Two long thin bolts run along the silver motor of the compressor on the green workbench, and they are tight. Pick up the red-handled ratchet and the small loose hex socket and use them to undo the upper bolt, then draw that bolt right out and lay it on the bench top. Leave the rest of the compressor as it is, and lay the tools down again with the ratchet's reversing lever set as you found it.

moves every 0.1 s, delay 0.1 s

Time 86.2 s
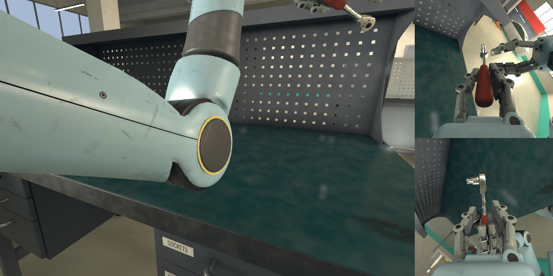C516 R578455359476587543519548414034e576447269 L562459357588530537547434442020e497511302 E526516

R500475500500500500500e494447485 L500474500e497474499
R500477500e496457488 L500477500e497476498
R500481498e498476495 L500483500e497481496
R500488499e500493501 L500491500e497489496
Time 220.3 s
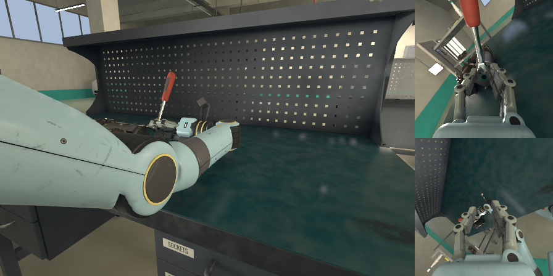C516 R578459359476587543519548414034e576455271 L464532402409500542526579555026e481526306 E526516

L499498499492500504500
L499498499529500486500
L499498499547500477500
L499498499551499476500
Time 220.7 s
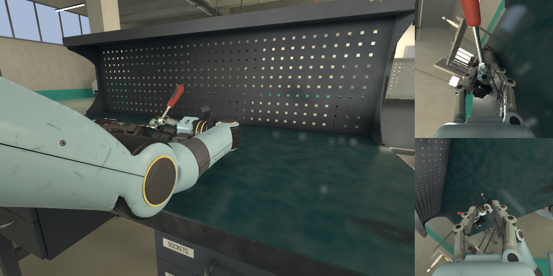C516 R578459359476587543519548414034e576455271 L464532402410501543528577557026e481527305 E526516

L499498499551499476500
L498498499550499476500
L498498499549499476500
L498498499549499477500
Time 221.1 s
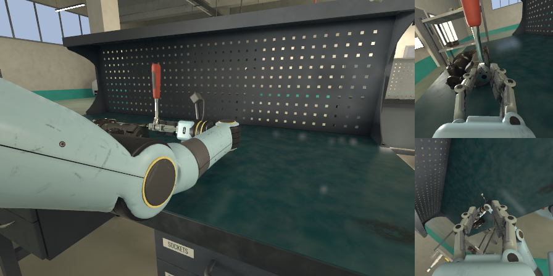C516 R578459359476587543519548414034e576455271 L464532402410501543543505590026e481527305 E526516

L499498499550499477500
L499498499550499476500
L498499499549499476500
L498499499549499477500
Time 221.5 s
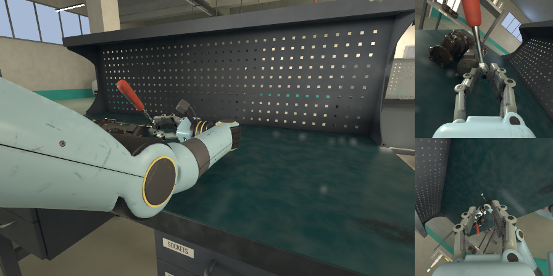C516 R578459359476587543519548414034e576455271 L464532402410500543530430565026e481527305 E526516

L498499499549499477500
L498499499545499478500
L499499499528500486500
L499499499510500495500
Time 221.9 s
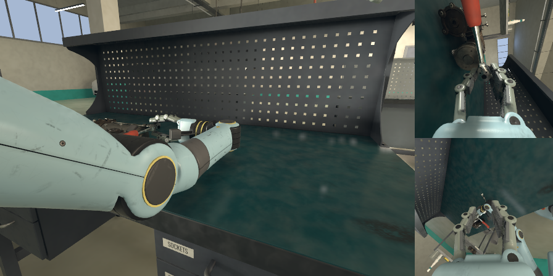C516 R578459359476587543519548414034e576455271 L464532402409500542502400503026e481527305 E526516

hold
hold
L498499499478499510500
L498499499457500520500
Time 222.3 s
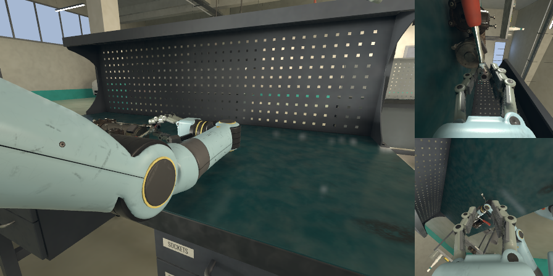C516 R578459359476587543519548414034e576455271 L464532402410500543501400502026e481527306 E526516

L498499499449500525500
L498499499449500525500
L499499499449499525500
L499499499448500526500
